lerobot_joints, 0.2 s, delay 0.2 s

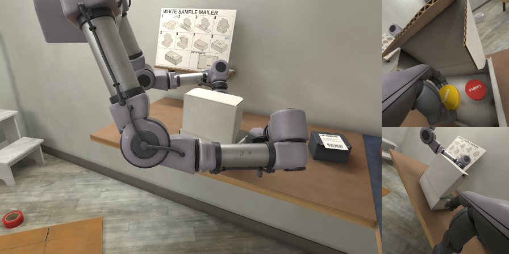R joints 12 20 75 -112 89 89, 448 -193 941, 2 20 -98, 9 97 20, 96, tips 15 -12 123, 26 106 124, 5 106 125, -11 40 66, -27 38 60. L joints 11 7 82 -136 98 85, 417 123 913, 0 0 -100, 14 99 0, 55, tips 15 -12 124, 24 -82 125, 5 -82 125, -12 -43 56, -28 -40 51. Torso joints 587. Base. Camera 143 -815 1350, 16 89 -42, 98 -17 2
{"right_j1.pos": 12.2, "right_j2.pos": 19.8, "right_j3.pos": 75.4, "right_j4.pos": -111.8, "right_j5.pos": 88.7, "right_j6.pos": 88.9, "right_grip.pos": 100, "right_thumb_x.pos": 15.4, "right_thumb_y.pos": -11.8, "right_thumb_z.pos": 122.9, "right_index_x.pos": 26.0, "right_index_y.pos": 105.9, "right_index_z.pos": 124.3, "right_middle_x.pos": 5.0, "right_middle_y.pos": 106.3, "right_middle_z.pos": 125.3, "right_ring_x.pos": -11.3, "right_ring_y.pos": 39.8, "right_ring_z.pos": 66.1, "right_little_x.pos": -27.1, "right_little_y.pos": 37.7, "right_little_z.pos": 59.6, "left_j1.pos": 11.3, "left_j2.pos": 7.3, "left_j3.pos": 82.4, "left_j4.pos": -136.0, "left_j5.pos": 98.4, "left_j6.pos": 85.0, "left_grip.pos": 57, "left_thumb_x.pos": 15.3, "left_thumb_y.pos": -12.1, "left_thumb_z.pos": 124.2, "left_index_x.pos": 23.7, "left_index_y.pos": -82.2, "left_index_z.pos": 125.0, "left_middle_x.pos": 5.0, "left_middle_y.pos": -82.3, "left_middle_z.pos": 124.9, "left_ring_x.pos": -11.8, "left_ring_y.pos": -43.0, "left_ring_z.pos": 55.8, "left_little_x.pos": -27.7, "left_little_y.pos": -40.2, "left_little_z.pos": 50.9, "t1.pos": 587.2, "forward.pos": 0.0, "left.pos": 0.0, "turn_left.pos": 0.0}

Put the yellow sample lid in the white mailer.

{"right_j1.pos": 12.2, "right_j2.pos": 19.8, "right_j3.pos": 75.3, "right_j4.pos": -111.7, "right_j5.pos": 88.7, "right_j6.pos": 88.9, "right_grip.pos": 100, "right_thumb_x.pos": 15.5, "right_thumb_y.pos": -11.9, "right_thumb_z.pos": 122.9, "right_index_x.pos": 26.0, "right_index_y.pos": 105.2, "right_index_z.pos": 124.2, "right_middle_x.pos": 5.0, "right_middle_y.pos": 106.3, "right_middle_z.pos": 124.9, "right_ring_x.pos": -11.2, "right_ring_y.pos": 39.9, "right_ring_z.pos": 66.1, "right_little_x.pos": -26.8, "right_little_y.pos": 37.8, "right_little_z.pos": 59.6, "left_j1.pos": 11.1, "left_j2.pos": 6.2, "left_j3.pos": 70.5, "left_j4.pos": -137.6, "left_j5.pos": 89.2, "left_j6.pos": 76.9, "left_grip.pos": 42, "left_thumb_x.pos": 17.5, "left_thumb_y.pos": -34.2, "left_thumb_z.pos": 121.1, "left_index_x.pos": 22.8, "left_index_y.pos": -71.3, "left_index_z.pos": 124.0, "left_middle_x.pos": 5.0, "left_middle_y.pos": -71.5, "left_middle_z.pos": 122.9, "left_ring_x.pos": -11.7, "left_ring_y.pos": -43.0, "left_ring_z.pos": 55.8, "left_little_x.pos": -27.6, "left_little_y.pos": -40.3, "left_little_z.pos": 50.9, "t1.pos": 587.2, "forward.pos": 0.0, "left.pos": 0.0, "turn_left.pos": 0.0}
